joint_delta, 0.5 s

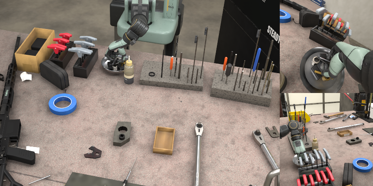R joints -13 104 57 57 -39 -103 97, 576 -1 33, 14 0 -99, -2 -100 0, 8, tips 17 30 106, 18 63 108, 6 43 74, -10 40 66. Torso joints 521. Camera 2250 497 1297, -75 -16 -64, -23 97 3

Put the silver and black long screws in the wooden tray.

R500497500500499502501493t500504500i501495500m500500500r500500500
